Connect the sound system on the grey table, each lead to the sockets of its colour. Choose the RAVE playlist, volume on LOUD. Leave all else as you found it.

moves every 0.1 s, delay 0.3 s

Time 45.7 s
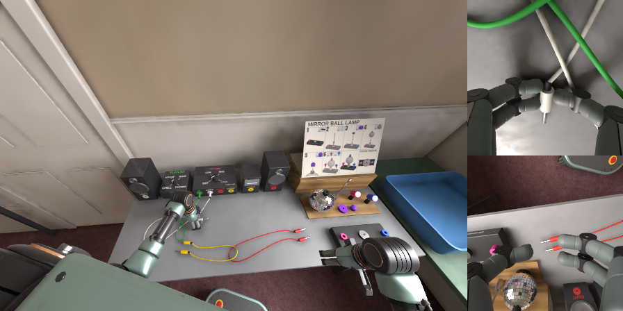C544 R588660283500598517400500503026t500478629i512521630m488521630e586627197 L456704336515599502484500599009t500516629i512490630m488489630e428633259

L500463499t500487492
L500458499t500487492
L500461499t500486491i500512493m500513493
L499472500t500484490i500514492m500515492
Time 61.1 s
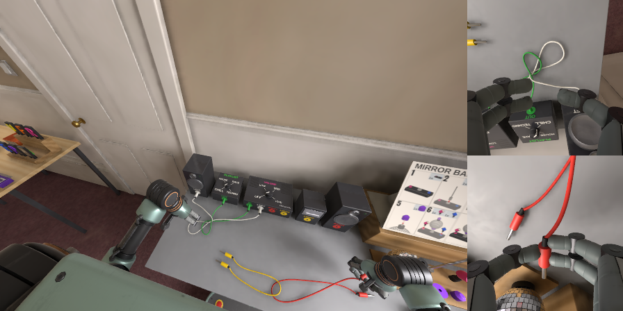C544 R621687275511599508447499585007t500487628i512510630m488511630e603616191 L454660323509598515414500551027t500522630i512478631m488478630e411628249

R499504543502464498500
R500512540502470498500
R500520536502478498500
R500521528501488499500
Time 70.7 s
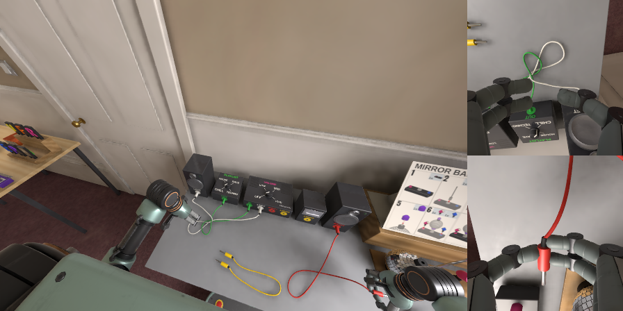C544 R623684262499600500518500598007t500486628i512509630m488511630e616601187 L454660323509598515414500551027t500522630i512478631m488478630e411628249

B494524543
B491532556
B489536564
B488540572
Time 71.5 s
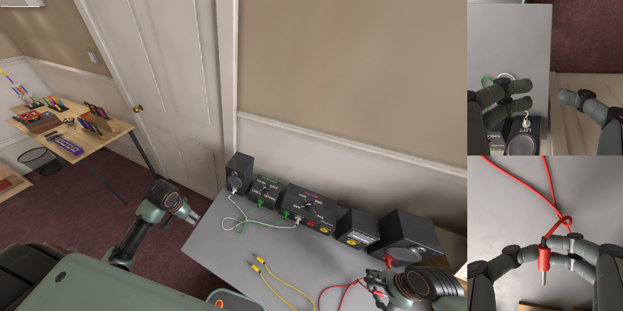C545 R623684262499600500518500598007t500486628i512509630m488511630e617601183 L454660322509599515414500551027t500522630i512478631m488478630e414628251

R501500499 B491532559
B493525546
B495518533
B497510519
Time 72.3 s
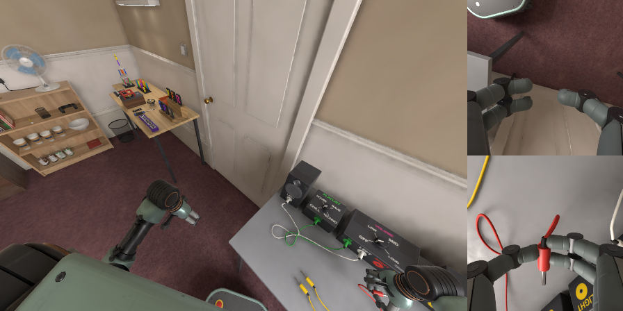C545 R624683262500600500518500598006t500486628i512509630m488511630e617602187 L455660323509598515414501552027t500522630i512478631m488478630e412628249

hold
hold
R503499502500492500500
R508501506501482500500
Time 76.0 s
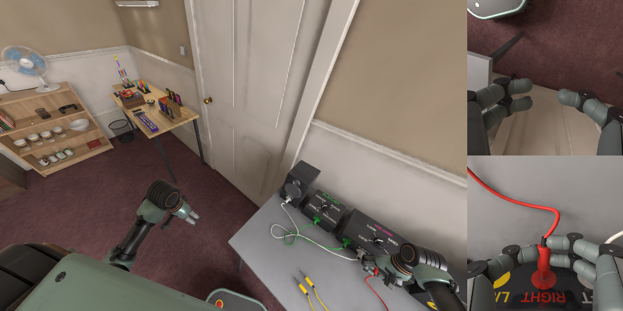C544 R642696278500600500427500568006t500486629i512509630m488511630e608618210 L454660323509599515414500551027t500522630i512478631m488478630e411628249

R514495514
R514494514
R514493513
R513494512
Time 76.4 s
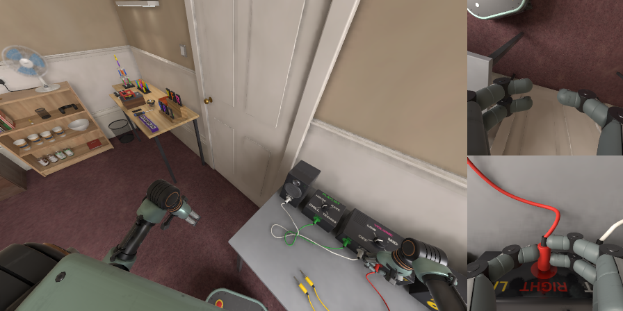C544 R646696281499600500427500568006t500486629i512509630m488511631e608618215 L454660323509599515414500551027t500522630i512478631m488478630e412628249

R510495509
R505497506
R502498502
R499499499
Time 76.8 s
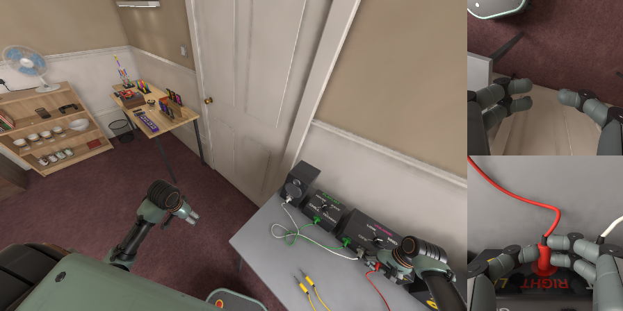C544 R647696282499600499427500568006t500487629i512509631m488511631e609618218 L455660323509598515414500551027t500522630i512478631m488478630e413628250

R498499499
R498499499
hold
hold
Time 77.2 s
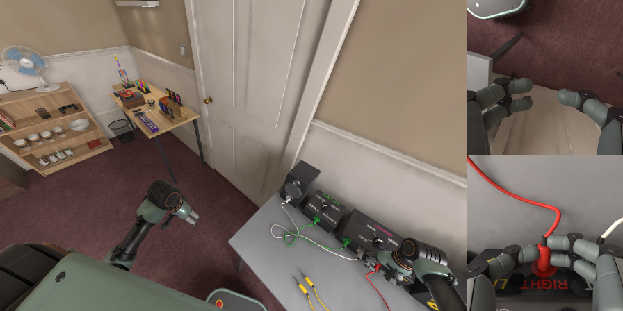C544 R645696281500600500427500568006t500487629i512509631m488511631e608618213 L454660323509599515414500551027t500522630i512478631m488478630e412628249

R500499500t500517489i500486491m500484491
R501499501t500507495i500496496m500494496
R501498501t500496500i500508499m500506499
Rt500491502i500512500m500510500
Rt500490502i500513500m500511499
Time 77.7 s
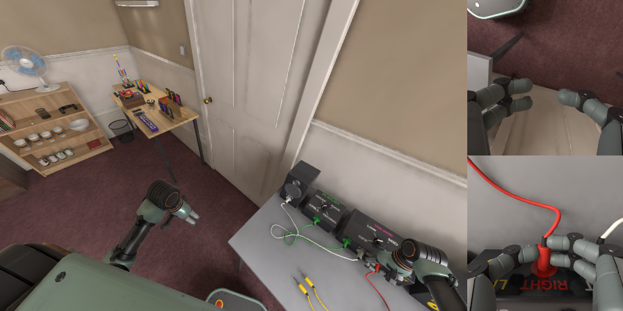C545 R645696281500600500427500568006t500487629i512509631m488511631e608618213 L454660323509599515414500551027t500522630i512478631m488478630e411628249

R499496500t500492501i500509501m500508500
R497490497t500497499i500503500m500503500
R494484495t500500499
R484483491i500499500m500499500
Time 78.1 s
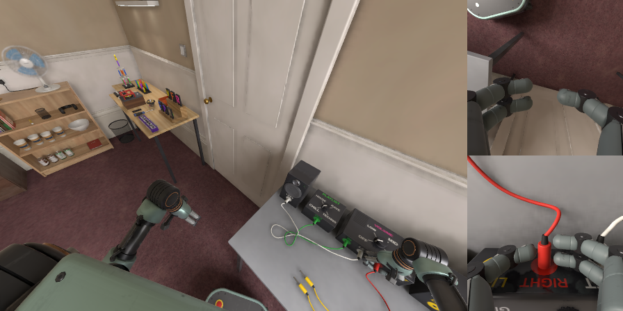C544 R646696281500600500427500568022t500480630i512519630m488519631e608618214 L454660323509599515414500551027t500522630i512478631m488478630e411628249

R472485489500498500500t500501500
R458490487499488501500
R448493487498477503500
R441496488498468505500
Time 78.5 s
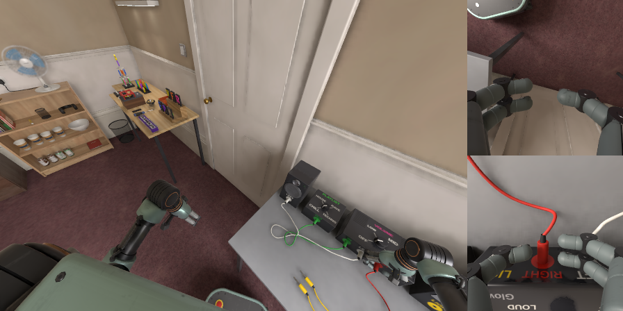C545 R643691279500600500427500568028t500477629i512522630m488522630e609616209 L454660322509599515414500551027t500522630i512478631m488478630e411628248

R441498491498463507500
R443500492498460507500
R445500494499459508500
R446499494500459508500
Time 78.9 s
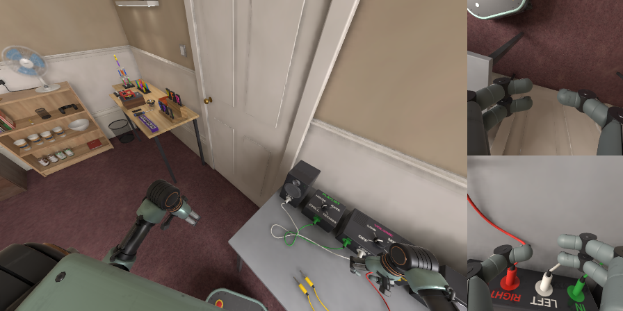C544 R623688275497600498411498545027t500477629i512521630m488521630e604618200 L454660323509599515414500551027t500522630i512478631m488478630e411628249

R448500495501461509500
R450505495501464509500
R453511495501468508500
R465515496501479505500
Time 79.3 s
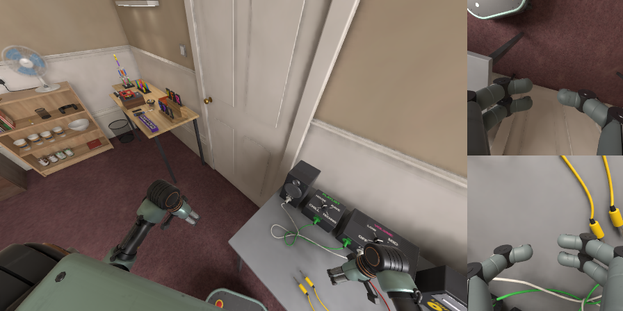C545 R599688272489599493401488488027t500478629i512521630m488521630e590626199 L454660323509599515414500551027t500522630i512478631m488478630e412628249

R478516497501491502500
R489512498
R495506499
R498503499500500500500
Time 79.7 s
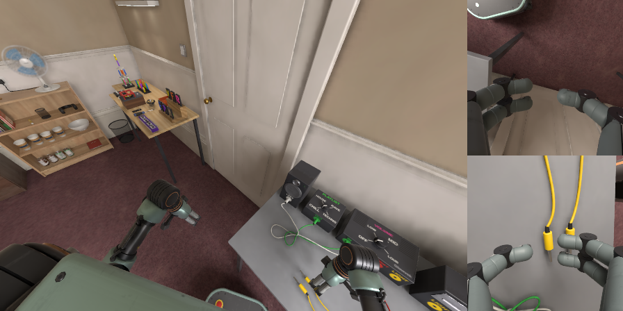C545 R581692271483598488417479448027t500478629i512521630m488521630e573632200 L454660323509599515414500551027t500522630i512478631m488478630e412628249

hold
R500499499
hold
R500500499
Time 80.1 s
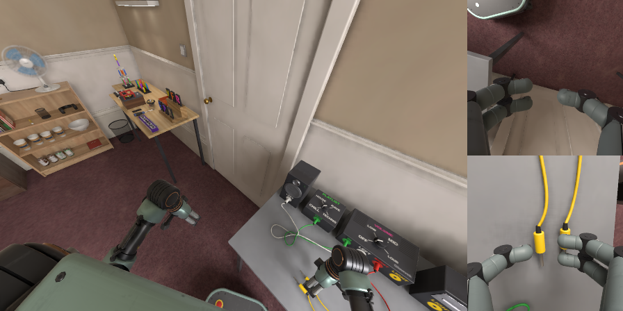C544 R577696271483598488419479446027t500478629i512521630m488521630e568633201 L454660323509599515414500551027t500522630i512478631m488478630e412628249

R501505499500499500500
R501511499
R501513500501499500500
R500512500
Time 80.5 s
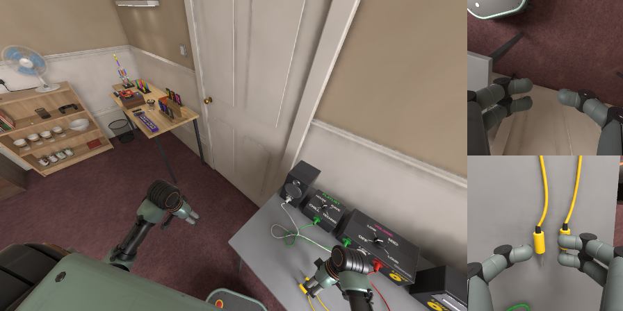C544 R577696271483598488419479446027t500478629i512521630m488521630e568633200 L454660323509599515414500551027t500522630i512478631m488478630e412628249

R500510499
R500508499t500504500i500496500m500496500
R502505501501500498500i500495500m500495500
R504503503502500497500t500504500
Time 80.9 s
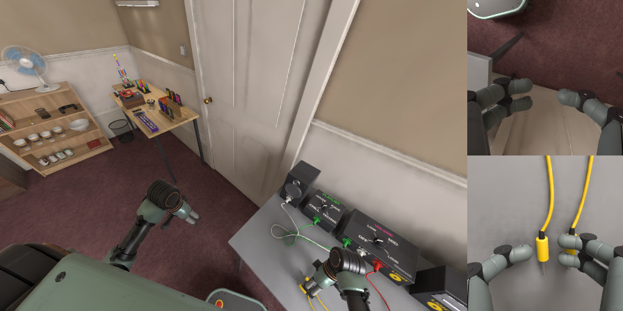C545 R578701271483598489419480445027t500478629i512521630m488521630e567633201 L454660323509599515414500551027t500522630i512478631m488478630e412628249

R505501503504500495500t500503500i500495500m500495500
R505501502505500493500t500502500i500495500m500495500
R503501501505500493500t500502500i500495500
R503501501504500494500t500503500i500495500m500495500
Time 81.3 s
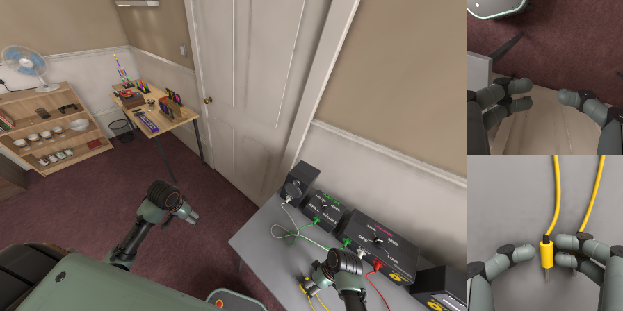C544 R578704271485598490419482444019t500481629i512518630m488518630e567633202 L454660323509599515414500551027t500522630i512478631m488478630e412628249

R503500501504500495500t500503500i500495500m500495500
R502500501503500496500t500502499i500498499m500498499
Rt500509494i500493495m500493495
Rt500516489i500488492m500488492
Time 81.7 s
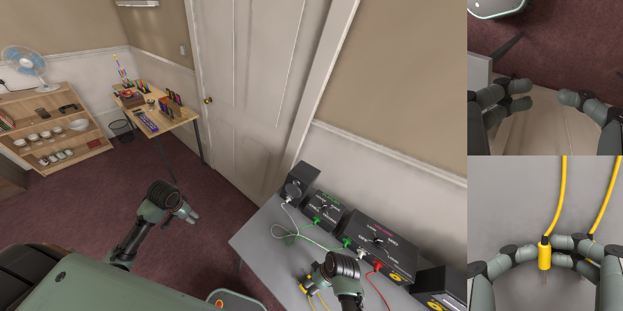C544 R580704273494600496418493443012t500484629i512513630m488513630e563633199 L454660323509599515414500551027t500522630i512478631m488478630e412628249

R500496500t500517488i500486491m500486491
R500490500t500517489i500485492m500485492
R500481499
R500476498
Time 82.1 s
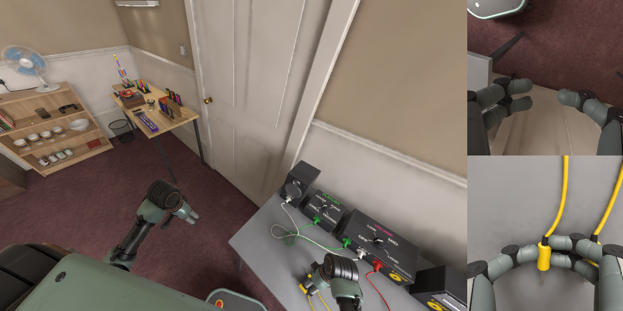C544 R581705273498600499418498443008t500486628i512511629m488511629e562633198 L454660323509599515414500551027t500522630i512478631m488478630e412628249

R500478499t500517489i500484491m500484491
R500484499
R500491499
hold
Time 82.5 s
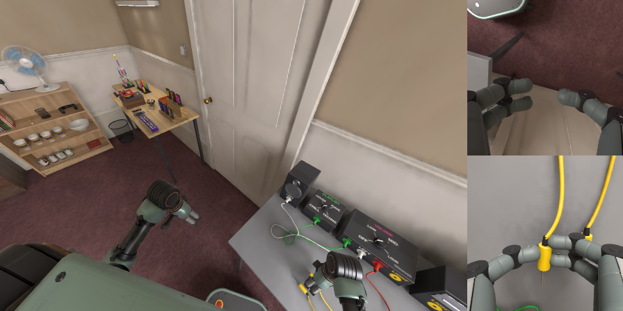C544 R581698273498600499418498443006t500487627i512510630m488511630e562632197 L454660323509599515414500551027t500522630i512478631m488478630e412628249

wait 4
R501500500
hold
hold
hold
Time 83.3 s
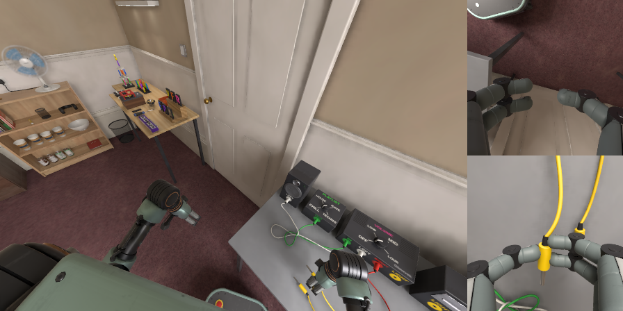C544 R581694273498600499418497443006t500487628i512510630m488511630e563632197 L454660323509599515414500551027t500522630i512478631m488478630e412628249

R509489498
R519480495500502500500
R532477492500510500500
R541481489500520500500
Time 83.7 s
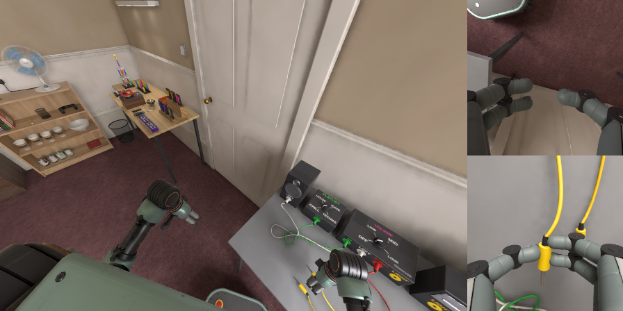C544 R581694273498600499418497443006t500487628i512510630m488511630e563632197 L454660323509599515414500551027t500522630i512478631m488478630e412628249

R548488488499528500500
R550495488499533500500
R551499488499537500500
R550499489499537499500
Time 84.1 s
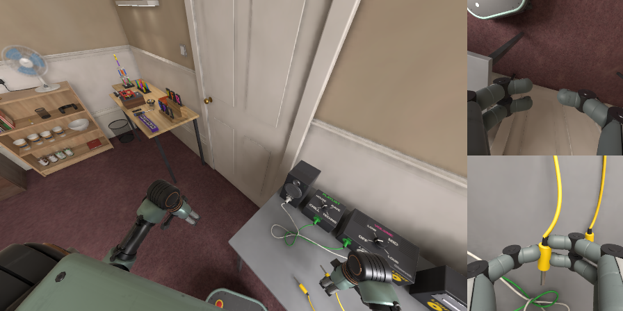C544 R593686270498600499410498456006t500487628i512510630m488511630e583627192 L454660323509599515414500552027t500522630i512478631m488478630e412628249

R551499490499538499500
R552499491499537499500
R552502492499536499500
R549506495500532499500
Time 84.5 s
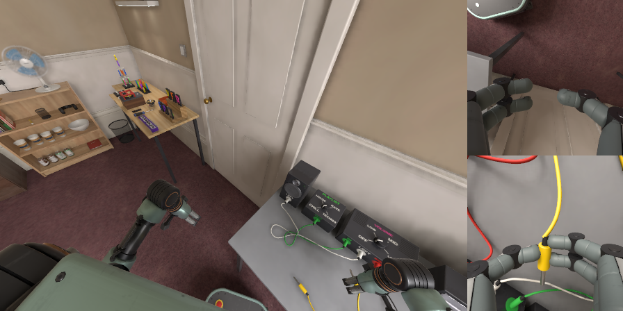C544 R614685265498600498400498504006t500487628i512510630m488511630e606612189 L454660323509599515414500551027t500522630i512478631m488478630e411628249

R543516498500525499500
R535523500500517499500
R524522502500508499500
R518516502
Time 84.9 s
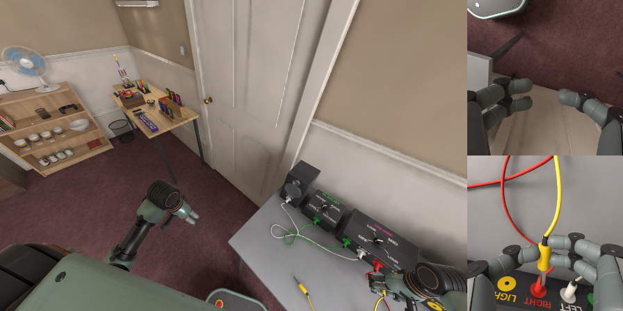C544 R635687262497600498415499552006t500487628i512510630m488511630e617602191 L454660323509599515414500551027t500522630i512478631m488478630e411628249

R510508502500500499500
R505504501
hold
hold
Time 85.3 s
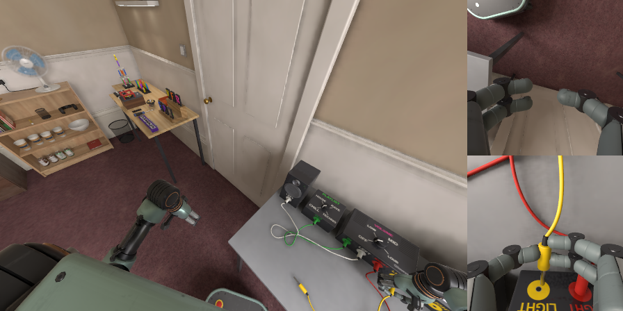C545 R647695263498600498424499565006t500487628i512510630m488511630e614608198 L454660323509599515414500551027t500522630i512478631m488478630e411628249

hold
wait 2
R499498499
hold
R499498499
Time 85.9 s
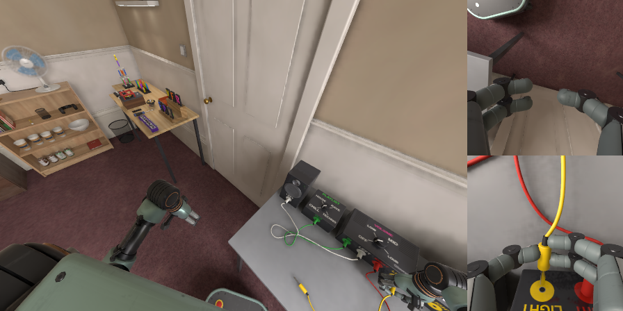C544 R649697263498600498424500565006t500487628i512510630m488511630e614609199 L454660323509599515414500551027t500522630i512478631m488478630e411628249

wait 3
R500499501
R501499502499500501500
R502499502
R503499502500500500500
R503499503
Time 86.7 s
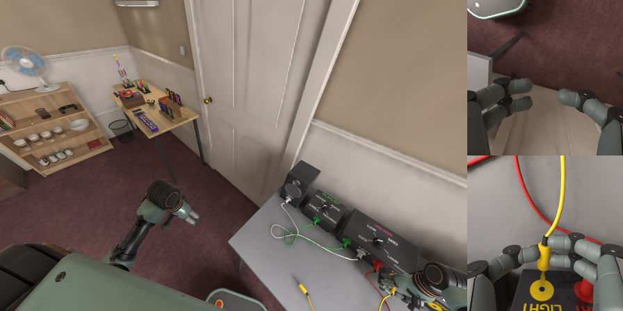C544 R649696263498600498424500565006t500487628i512510630m488511630e614609199 L454660323509599515414500551027t500522630i512478631m488478630e411628249

R503499503
R503499503
R503499503
hold
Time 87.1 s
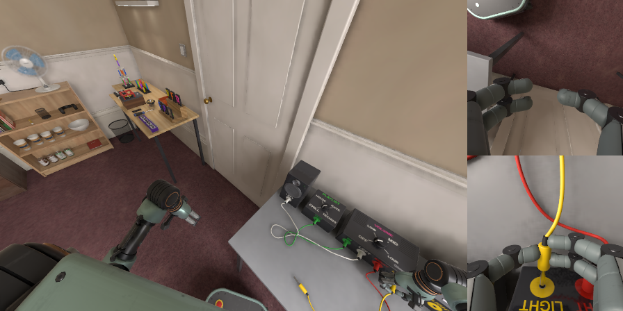C545 R650696265497600498424500565006t500487628i512510630m488511630e614610202 L454660323509599515414500551027t500522630i512478631m488478630e411628249

hold
hold
R504499503
R507498507
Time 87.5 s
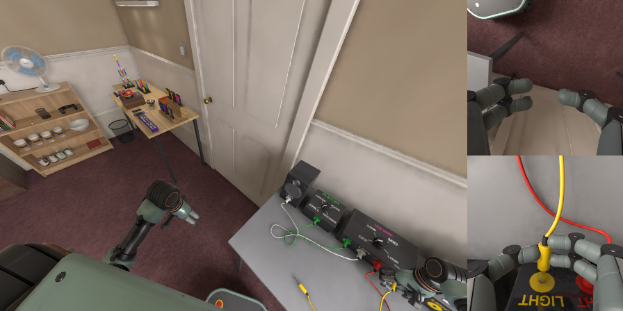C544 R651696266497600497424500565006t500487628i512510630m488511630e614611204 L454660323509599515414500551027t500522630i512478631m488478630e411628249

R509498509
R511497511
R511497511
R514495513
